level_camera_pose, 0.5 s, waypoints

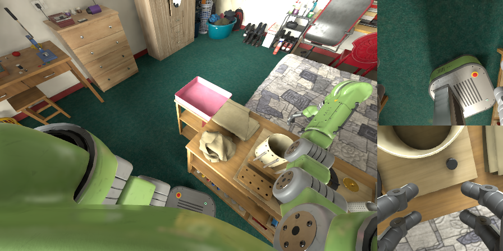R 588 582 358, -5 100 2, -55 -5 83, 45, tips 18 -31 146, 18 31 146, -18 31 147, -18 -31 147. L -496 731 116, 0 100 0, 70 0 71, 126, tips 18 74 147, 18 -74 147, -18 -74 147, -18 74 147. Base. Camera 790, 0 85 53, 100 0 0
R647645340495600502445495583045t500500500i500500500m500500500r500500500 L376683279500600500570500571126t500500500i500500500m500500500r500500500 B500500500

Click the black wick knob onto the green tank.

R642648347492600499491500600046m500500499r500500499
